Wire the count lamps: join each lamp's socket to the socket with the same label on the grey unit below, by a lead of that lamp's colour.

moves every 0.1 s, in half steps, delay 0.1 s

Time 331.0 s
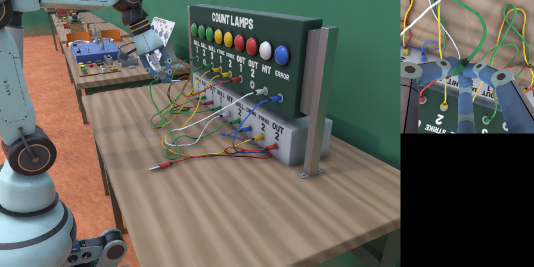C525 R467566498535594501482505598004t500479645i501501644m492501647e377507443

R492498517
R499500506502498500500
hold
hold
R495498513500498500500
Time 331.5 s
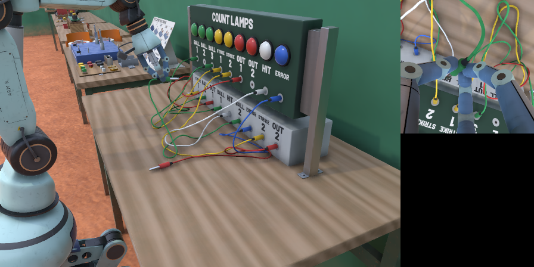C525 R466566501536593503478505597004t500479645i501501644m492501647e378507441

R494498529500496500500
R492498547500492498500
R491498563501490496500
R490498578501488496500
R494498589503484496500
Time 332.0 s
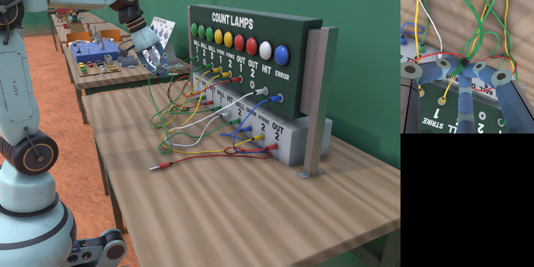C525 R464565512538592506472505596004t500479645i501501644m492501647e383507442

R499500594503484496500
R505502595503484496500t500530482i467481464m540480459
R514504591503484496500t500533479i465479458m543479452
R521506586503484496500t500536476i462478452m545478446
R528508573503486496500
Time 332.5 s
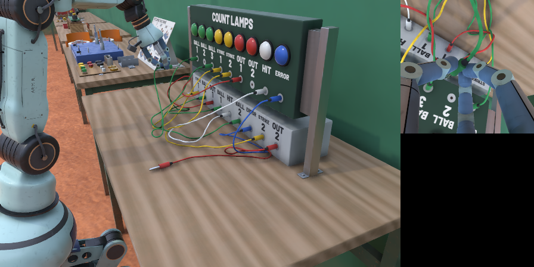C525 R465565538539591513458505591004t500479645i501501644m492501647e394509454

R531510556502490498500
R529508537502494500500t500533478i464478456m543478450
R524506521t500528483i468480465m540481460
R514504509500498498500t500525486i471482471m537482466
hold
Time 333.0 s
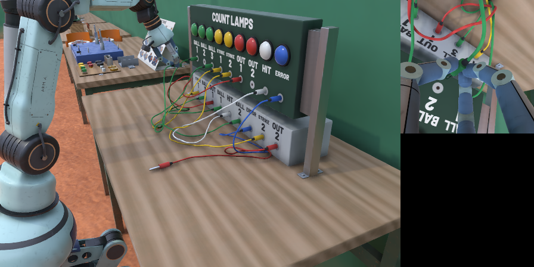C525 R472567550539591516452505588004t500479645i501501644m492501647e401512466

Rm537482465
hold
hold
hold
R514498509500498502500
R531498519
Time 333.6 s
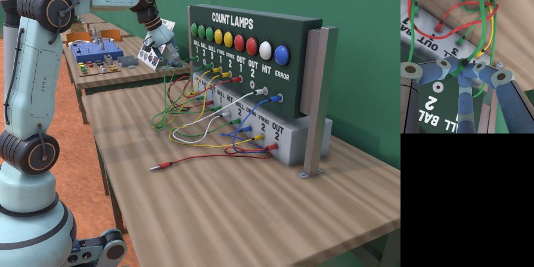C525 R473567550539590516452505587004t500479645i501502644m492501648e401512467

R544498526499496504500
R546498524
R541500521
R533502517
R525504516
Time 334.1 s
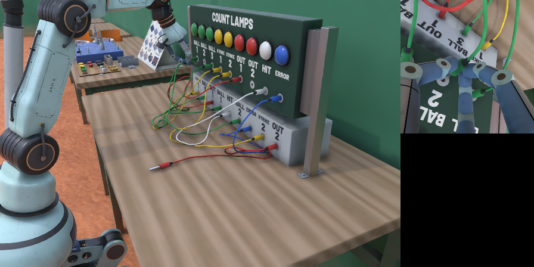C525 R484567556537591517450505586004t500479645i501502644m492501648e408517476

R520504512
R516502510
R513498505
R507500504t500527484i469481467m539481462
Rt500526486i471482470m537482465
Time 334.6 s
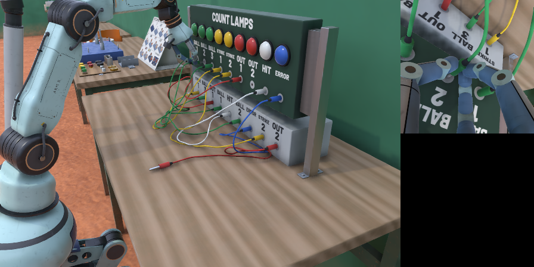C525 R488568559537591517450505586004t500479645i501502644m492501648e412520480

R500500500
hold
R502500500
R507500504
R513500505
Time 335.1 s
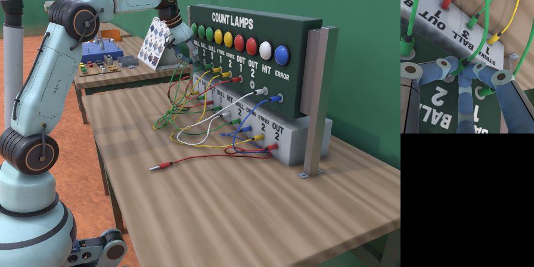C525 R489568559537591517450505586004t500479645i501502644m492501648e412521481

R515500507t500527484i469481468m539481462
R515500507t500531481i466479462m541480456
Rt500534477i464478455m544478449
Rt500535476i463477452m545478446
hold
R505500503500498500500
hold
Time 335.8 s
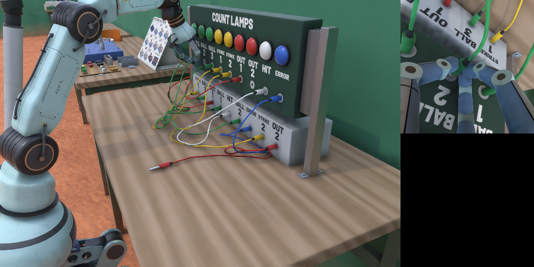C525 R491568560537591516450505587003t500480645i501502644m493501647e414522483

hold
R502500502t500527484i469481467m538481463
R500500500t500510496i487492491m515492490
R500498500t500499500i501500500m499500500
R500498498t500497500i503501500m498501500
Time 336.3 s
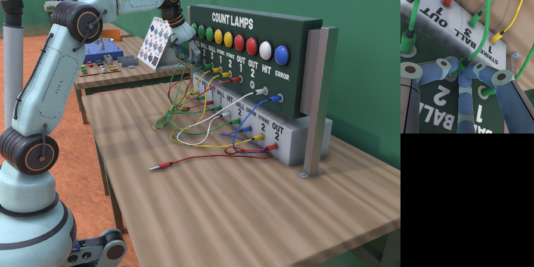C525 R491568559537592516450505586005t500479645i501502645m491502648e414522482

R491498492t500496499i504502499m497502499
R480498488t500491501i517508501m488509499
R475500484i521509501m490508498
R478500487t500497501i516508502m492507499
R487500493t500504500i507503501
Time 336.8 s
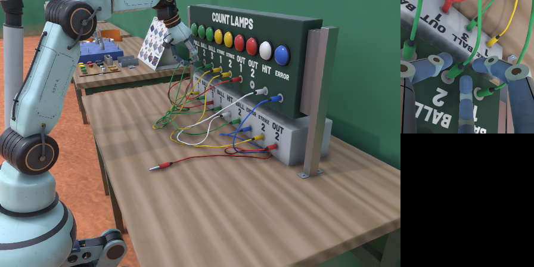C525 R487567557537591517449505586031t500469646i517510645m481509647e411519479

R496500499t500507500m499502500
Rt500506501i499500501
hold
Rt500504500i496498500m504498500
R498500500t500505500i496497500
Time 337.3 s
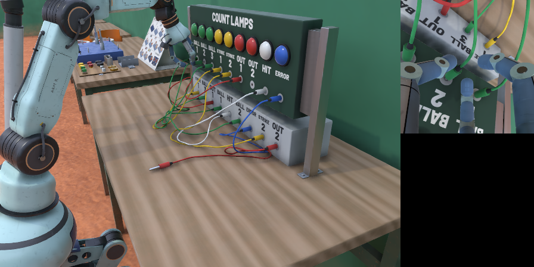C525 R486567556537591517449505586031t500477647i520512647m479512647e410518478

R496500497t500505500i495497500m504498500
Rt500505500i496497500m505498500
Rt500505500i495497500m504498500
Rt500505500i495497500m504497500
Rt500505500i495498500m505497500
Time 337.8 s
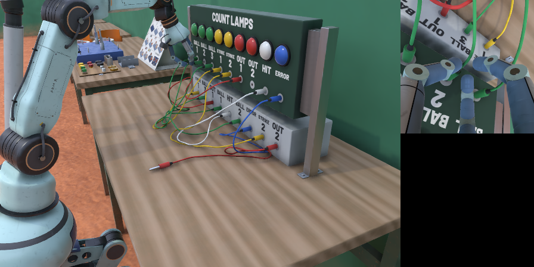C525 R485567556537591517449505586016t500484647i514508647m486508647e410518477

Rt500505500i495497500
Rt500505500i495497500m505497500
R504500503t500506500i495497500m505497500
R505500503t500507499i494497499m505497499
R511500506t500507499i494496499m505497500
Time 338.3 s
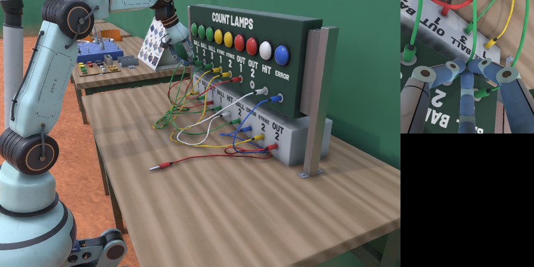C525 R486567556537592517449505586004t500489648i509505648m492504647e410518477

R516502510t500502499i493496499m505497500
R524502513t500504498i496497498m501499499
R526504514t500511495i488493493m508495495
R528506514
R529508516500500498500t500512495i485492491m505494496
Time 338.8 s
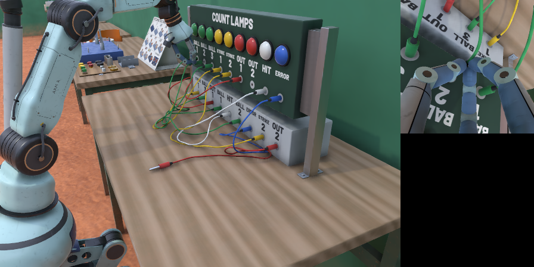C525 R489566557536592516450505586001t500490648i510505650m499504645e412520480

R525508516t500512495i484492491m505493496
Rt500513494i483491490m506493495
Rt500514493i482490489m507492494
Ri481490488m508491493
Rt500515492
R505508507t500508495i487494492m502495497
R499508504t500495497i500501495m490502500
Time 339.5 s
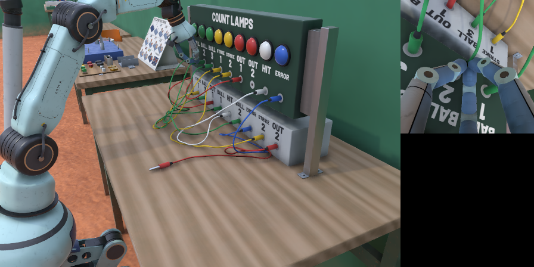C525 R491566558537592515450505587000t500491648i510505649m499504645e414522483

R496508501t500487498i510506497m482507501
R490504498t500486499i512507498m482508502
R481492492t500487500i511507500m483507503
R470480479t500495501i505503501m493503502
R461478451t500500501
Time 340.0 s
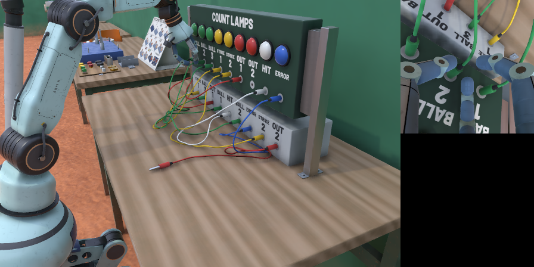C525 R488566557537591516450505586031t500475646i520511646m480511646e412520480

R457486422
R466502399
R480516392500504502500
R486522399500526502500
R490522410498552500500
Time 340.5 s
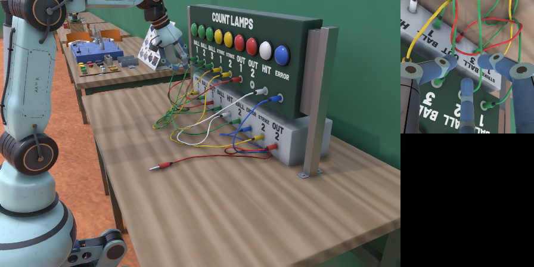C525 R479566533538591516453504588031t500477647i521512647m479512647e399511461

R494522421498564500500
R496522423498568500500
R495522425498568500500
R497522428498568500500
R496522430498570500500
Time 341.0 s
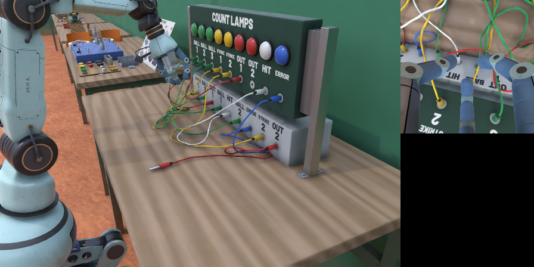C525 R478572511540591491511504599031t500477647i521512647m479512647e393509454

R497522428498570500500
R499522428498570500500
R498522430498570500500
R498524432498572500500
R498524432498570500500
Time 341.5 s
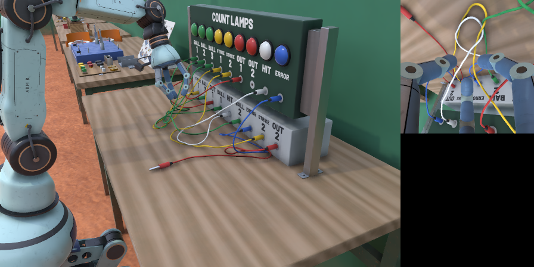C525 R477578490526591468570505571031t500477647i521512647m479512647e394509456

R500524431498570500500
R500524433500570500500
R499526434500570500500
R500526433498570500500
R501528435498570500500
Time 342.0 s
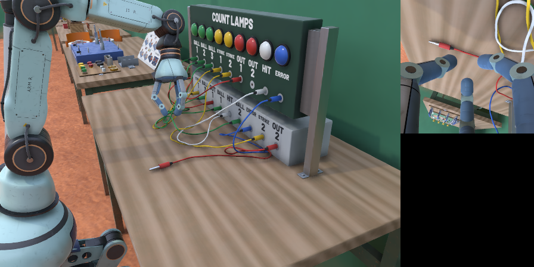C525 R476586471500591459599505511031t500477647i521512647m479512647e399510459

R499530434498570502500
R499530434498570502500
R501530435498572500500
R501534439498570500500
R498538440498570500500
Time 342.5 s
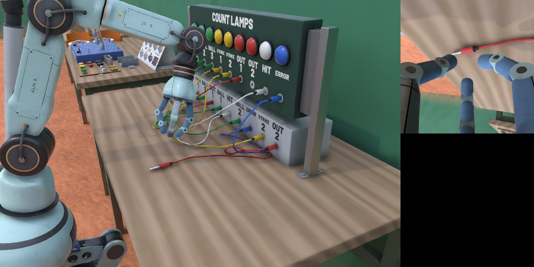C525 R475594453473591468584505446031t500477647i521512647m479512647e408514460

R500536451498560500500
R500534461500550500500
R499532473500530500500
R499530484500512500500
R499518494
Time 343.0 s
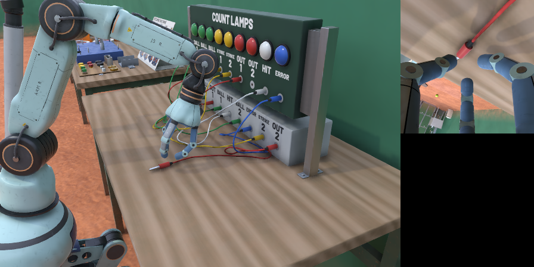C525 R475603443461591483552506415031t500477647i521512647m479512647e417517457

hold
R500500500
hold
Rt500488500i491495500m507496500
hold
hold
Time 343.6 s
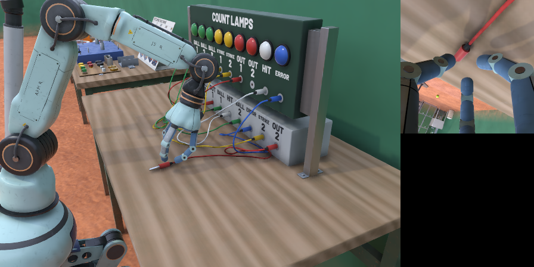C525 R475605442462591483552506415030t500471647i517510647m482510647e418517457

Rm503498499
hold
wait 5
R496512499500504500500
R493522496500506500500
R496524497
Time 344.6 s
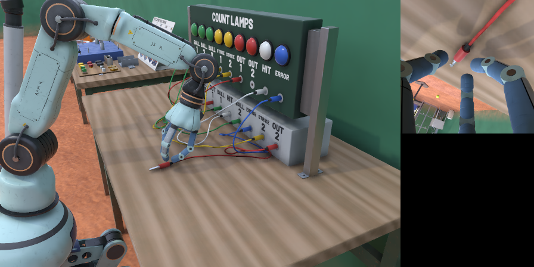C525 R474606442461591483551506414027t500465647i512507647m486507646e418517457

R498522500
R500518502
R500512500
hold
Ri503501501
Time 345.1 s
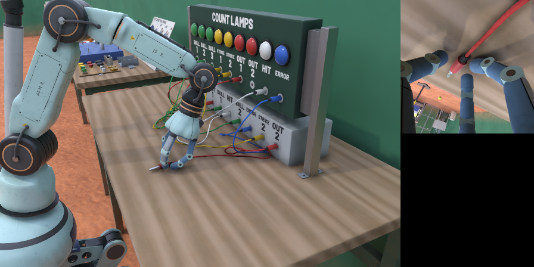C525 R474611442461591484550506413026t500465647i510506646m486507646e420518457

Ri505502502
Ri507503502
Rt500506500i497498501m504498500
R498506500i497499501
R496508497500502500500t500506500m504498500
R496508497t500506500i498498501m505498500
R498508500t500506500i499499502m504498500
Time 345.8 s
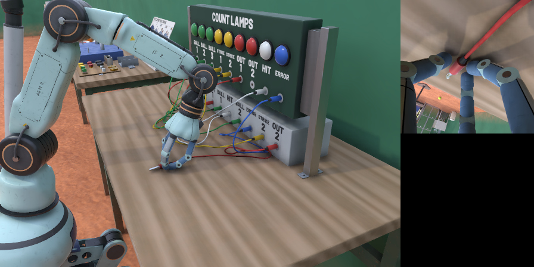C525 R474612442461591484549506413016t500470647i505504645m490506647e420518457

Rt500506500i499499502m505497500
Rt500507499m506497499
R500508498t500507499
Rt500503499i500499500m505498498
R498508498498500500500t500518492i482490487m523488484
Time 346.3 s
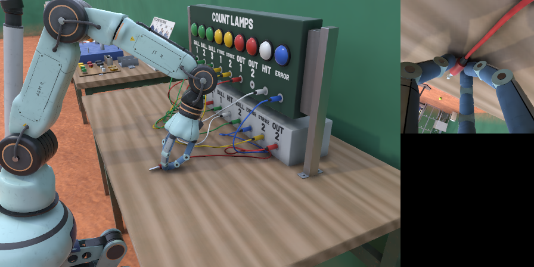C525 R473612442461591484549506413009t500475647i503502646m491504649e420518457

Rt500532481i468481467m538480463
Rt500540472i460477449m544476445
Rt500538474i461478450m543478447
R500502498
R502488498i462478451m543478448
